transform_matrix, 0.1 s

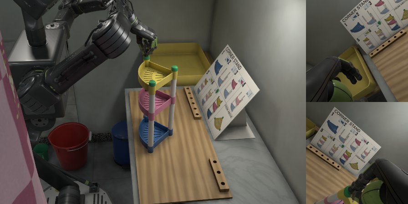R 420 66 375, 1 0 -100, 100 0 1, 0, tips 14 41 124, 23 47 125, 6 50 125, -10 41 59, -21 40 54. L 391 348 293, 0 0 -100, -100 0 0, 35, tips 15 -22 124, 23 -71 125, 7 -71 125, -10 -40 66, -21 -39 60. Base. Camera 300 -1072 957, 11 80 -59, 99 -12 2
right matrix: -0.002 1.000 0.009 0.420 1.000 0.002 -0.002 0.066 -0.002 0.009 -1.000 0.375; gripper: 0.000; thumb: 0.014 0.041 0.124; index: 0.023 0.047 0.125; middle: 0.006 0.050 0.125; ring: -0.010 0.041 0.059; little: -0.021 0.040 0.054
left matrix: -0.003 -1.000 0.004 0.391 -1.000 0.003 -0.002 0.348 0.002 -0.004 -1.000 0.293; gripper: 0.035; thumb: 0.015 -0.022 0.124; index: 0.023 -0.071 0.125; middle: 0.007 -0.071 0.125; ring: -0.010 -0.040 0.066; little: -0.021 -0.039 0.060
base: 0.000 0.000 0.000

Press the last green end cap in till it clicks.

right matrix: -0.003 1.000 0.009 0.420 1.000 0.003 -0.002 0.065 -0.002 0.009 -1.000 0.362; thumb: 0.015 0.043 0.123; index: 0.024 0.050 0.125; ring: -0.010 0.041 0.061; little: -0.021 0.040 0.055
left matrix: -0.003 -1.000 0.005 0.391 -1.000 0.003 -0.002 0.348 0.002 -0.005 -1.000 0.293; thumb: 0.015 -0.021 0.124
base: 0.000 0.000 0.001
